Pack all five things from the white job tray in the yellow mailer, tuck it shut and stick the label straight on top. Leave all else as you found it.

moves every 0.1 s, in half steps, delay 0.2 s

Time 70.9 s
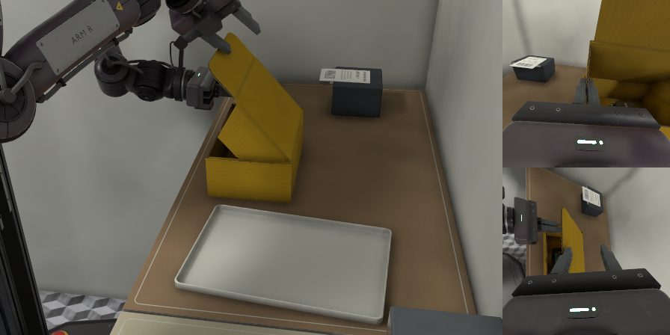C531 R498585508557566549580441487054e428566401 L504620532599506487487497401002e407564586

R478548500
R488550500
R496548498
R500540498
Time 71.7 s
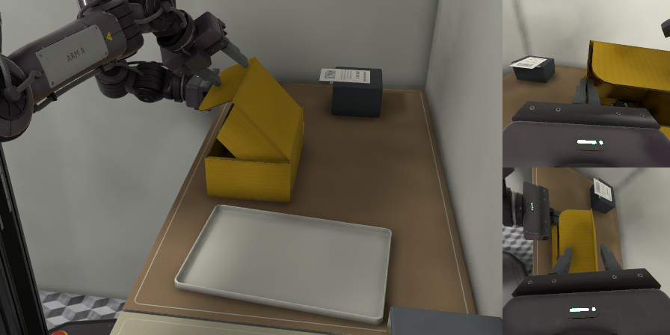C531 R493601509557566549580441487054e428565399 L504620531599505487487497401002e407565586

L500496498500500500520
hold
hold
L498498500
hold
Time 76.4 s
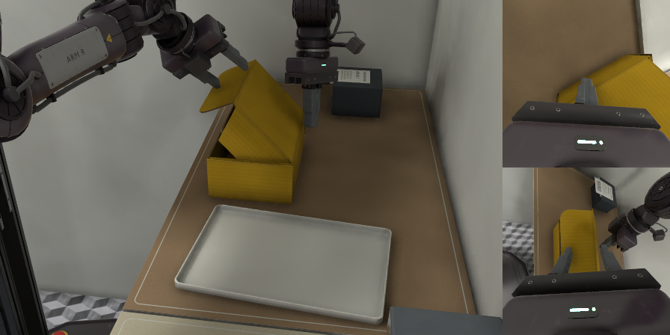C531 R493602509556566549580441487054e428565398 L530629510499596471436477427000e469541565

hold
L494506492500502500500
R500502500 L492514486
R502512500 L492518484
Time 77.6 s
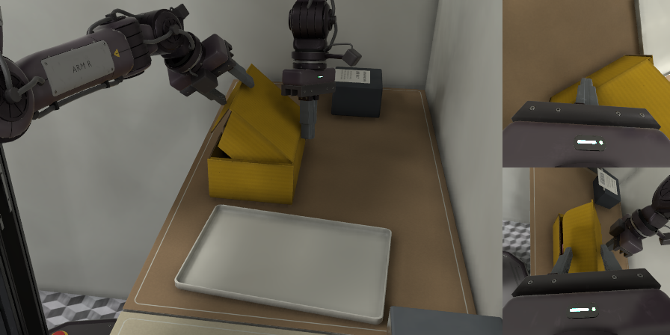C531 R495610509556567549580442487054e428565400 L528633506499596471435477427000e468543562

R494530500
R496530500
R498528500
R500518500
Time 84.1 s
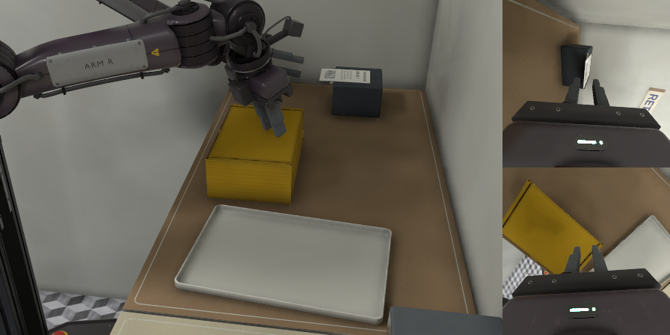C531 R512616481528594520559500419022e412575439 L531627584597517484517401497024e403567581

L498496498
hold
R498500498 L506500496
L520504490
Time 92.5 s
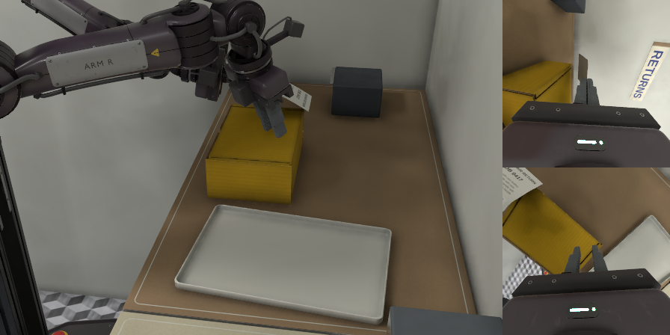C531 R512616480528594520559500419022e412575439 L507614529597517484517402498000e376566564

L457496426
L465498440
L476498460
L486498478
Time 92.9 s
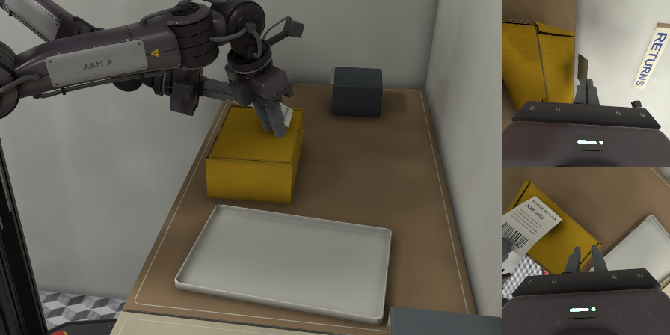C531 R512616480528594520559500419022e412575439 L497614512597517484517402498000e370564555

L492498490
hold
L498500500
hold
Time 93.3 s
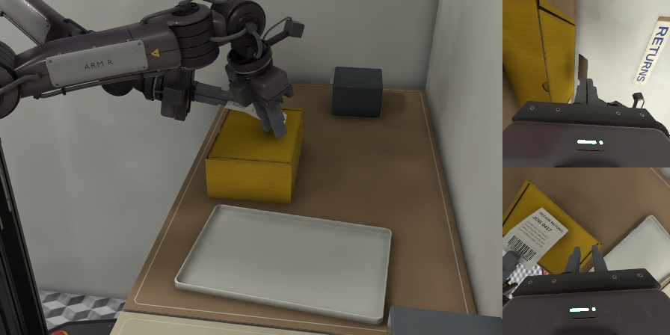C531 R512616480528594520559500419022e412575439 L494613507597517484517402498000e369563552

hold
hold
hold
L496500502
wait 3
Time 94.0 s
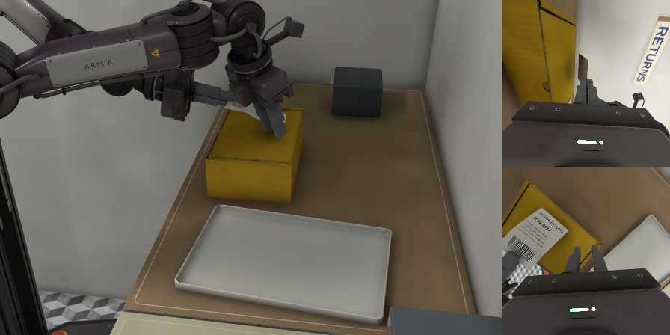C531 R512616480528594520559500419022e412575439 L494614508597517484517402498000e369563552

R500500518 L496512498
R502500538 L494524496
R506502552 L496528496
R509502560 L498526498
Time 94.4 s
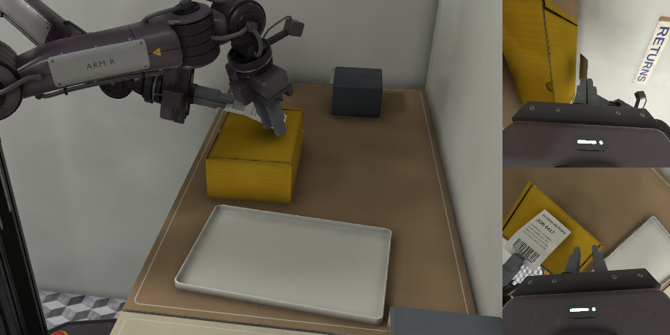C531 R512616482528594520559500419022e413575439 L493615508597517484517402498000e369564552

R509502564 L498524500
R507502564 L498522500
R507508556 L498520500
R504516546 L496518498
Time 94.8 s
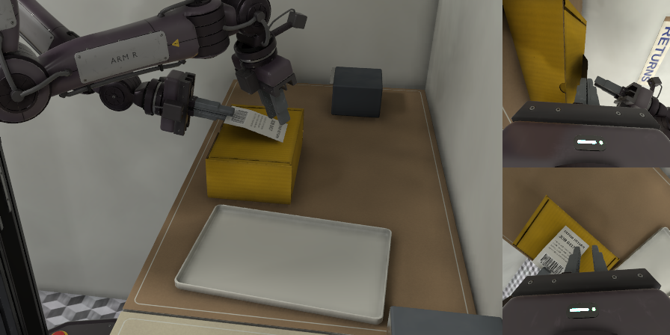C531 R514617496528594520558500419022e421575438 L493622507597517484517401498000e371565550

R502526526 L496510498
R498534508 L498504498
R498530500
R498524500
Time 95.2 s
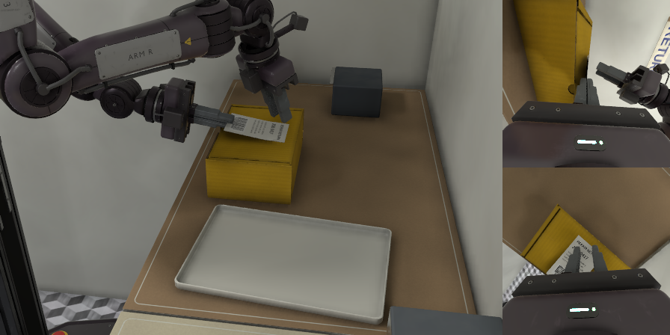C531 R516622505528594520559500419022e427574440 L493625507597517484517401498000e372566549

R498518500 L498498500
R498514500
R498508498
hold
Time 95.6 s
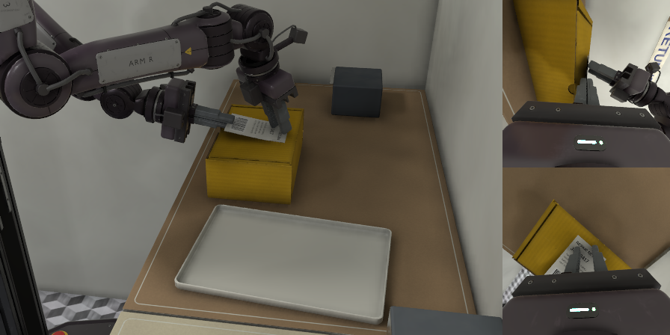C531 R516627505528594520559500419022e428574440 L493625507597517484517401498000e373566549

hold
L498498500500502500512
L498496500
L498494498500500500500
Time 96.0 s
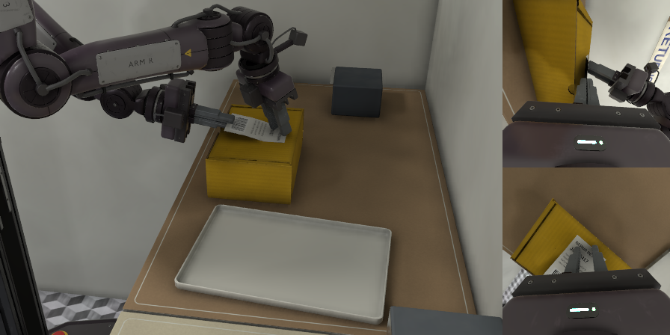C531 R516627505528594520559500419022e427574440 L493625507597517484517402497000e373566549

hold
hold
L494498500
L480498502
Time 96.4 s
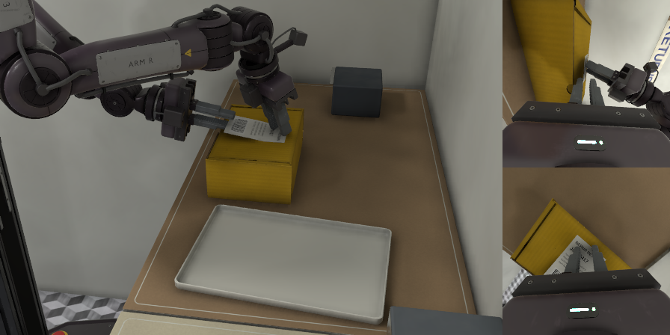C531 R516627505528594520559500419022e427574440 L493624507597517484517402497012e372566550

L464496506
L454496506e474484516
L452498506e474482516
L462510506502500506500e480486510
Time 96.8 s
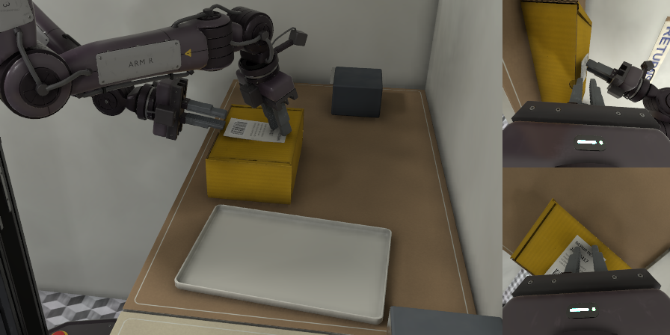C531 R516627505528594520559500419022e427574440 L488624508597518484517402497013e369564551

L476524504502500512500e490492502
L490534500502500518500e500500496
L500538498504500520500e508506494
L508532498504500516500
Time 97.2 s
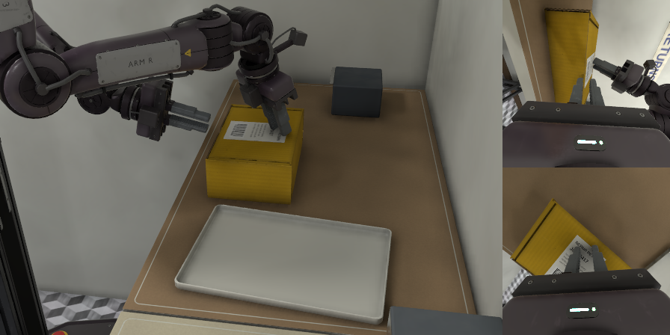C531 R516627505528594520559500419022e428574440 L481626509596522484522402497013e365561553

L508524498502500510500
L510518496
R496500500 L510514496
R486502502 L506506498
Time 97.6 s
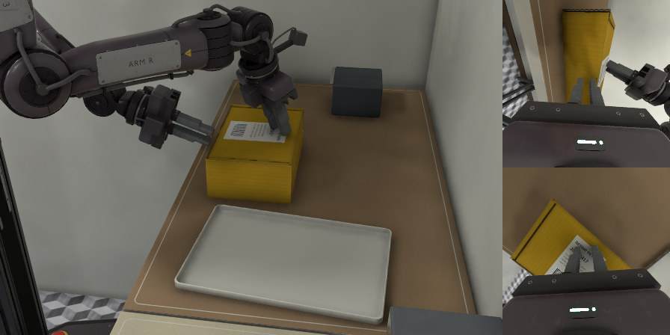C531 R516627505528594520559500419022e428574440 L483634509593534484534406494013e367562552

R474502504
R464504504
R464504504
R464504504
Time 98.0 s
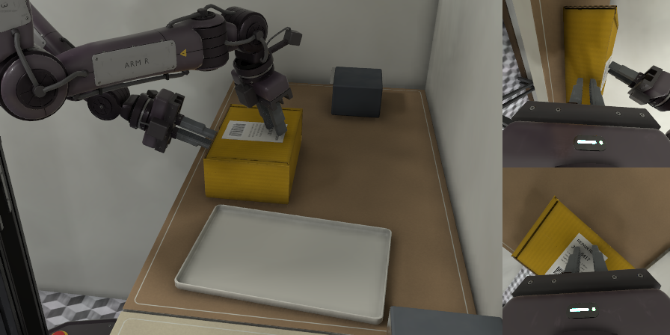C531 R513627505528594520558500419022e426575439 L484636509593534484534406494012e369564551

R464504506
R464506506
R464506504
R466504504
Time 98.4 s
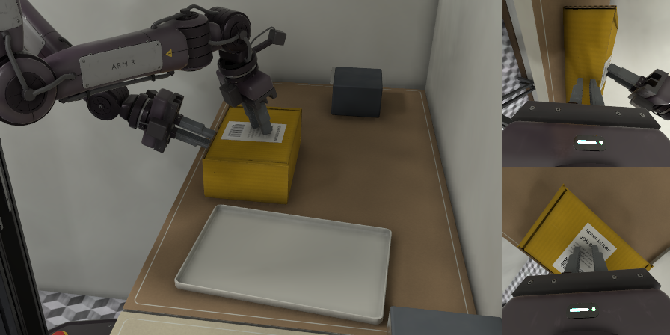C531 R506628506528594520558499419022e423575435 L484635509593534484534406494012e369564551

R464504504
R468506504
R472502504
R480484502
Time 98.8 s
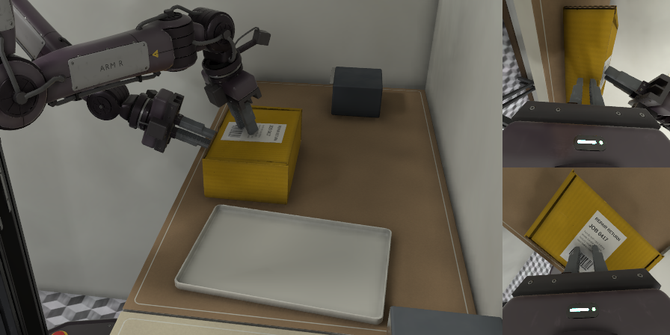C531 R499628507528594520559499419022e421575432 L484635509593534484534406494012e369564551

R490462496500502500540 L498498500
R488448474500502498540 L482496502
R474450448500500496540 L464494508500500500540
R461464424500500492540 L452484522500500500540
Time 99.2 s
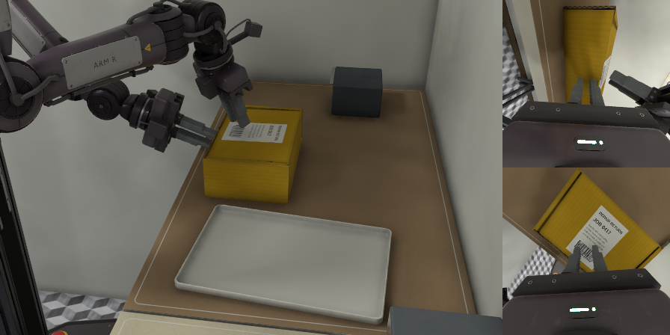C531 R496623507529594519558499419022e420575429 L484635509593534484533406495013e369564551

R455478410498500490539 L452472540500500500540
R453486404498500490500 L469460560500500500540
R455488408498500490500 L491454576500500500540
R461490420498500490500 L501452582500500500540
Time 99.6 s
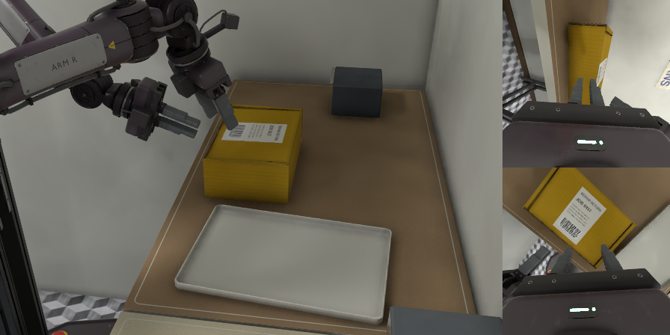C531 R488616489534592519558495419062e411571414 L474631515593534484534406495019e362558556

R469490432498500492500 L501452580e485464560
R478492452 L501458568e488466552
R486496472500500498500 L499464556e490470540
R494498488 L498476540e494478526
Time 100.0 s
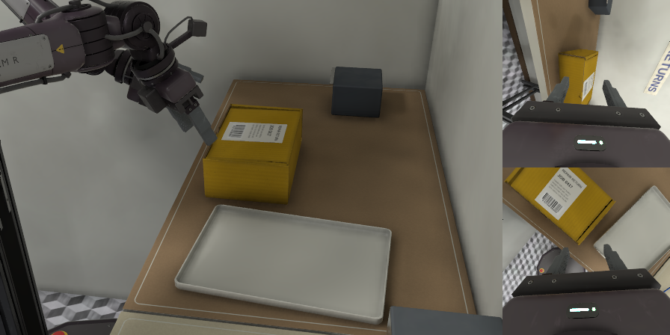C531 R480614474540590518558491419066e400561396 L474621531592535484534406494065e356550569

R498500496 L500486524
L500492510
hold
hold
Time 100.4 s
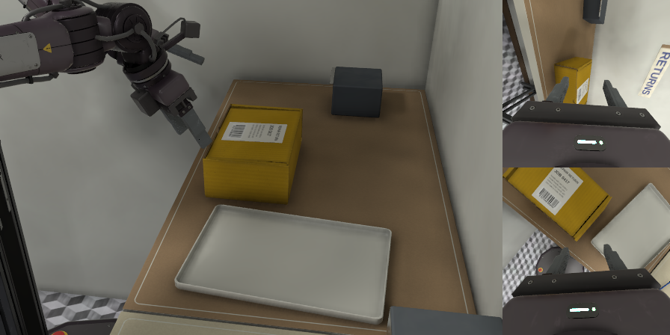C531 R478613470540590518558490419066e396557393 L474615541593534484534406495066e355545576

hold
hold
hold
R498500502
hold
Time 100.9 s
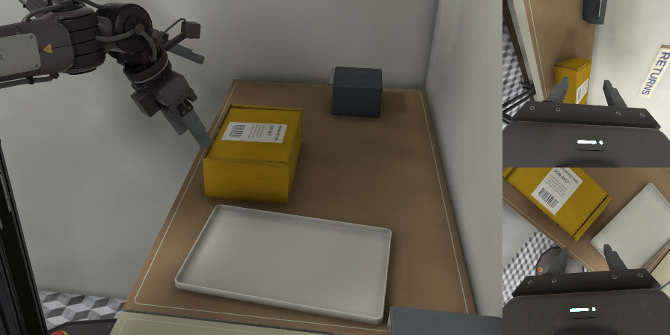C531 R478613470540590518558490419066e396558393 L474615540593534484534406495066e355544576

hold
R500498500
hold
hold
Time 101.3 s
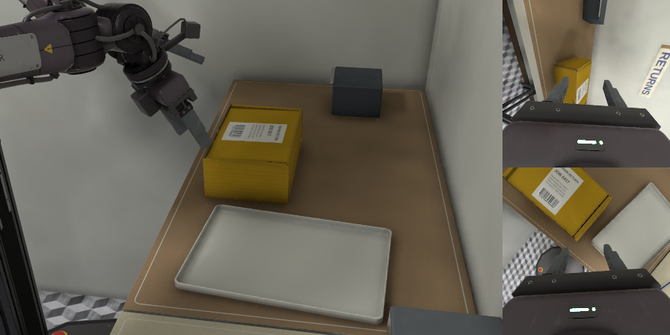C531 R478614471540590518558490419066e397558393 L474615540593534484534406495066e355544576

hold
hold
hold
hold
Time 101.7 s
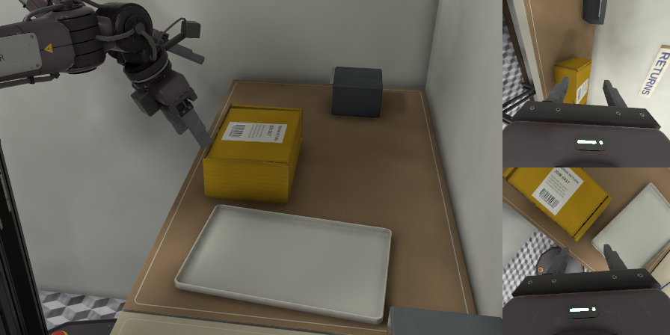C531 R478613471540590518558490419066e397558393 L474615540593534484534406495066e355544576

hold
hold
hold
hold
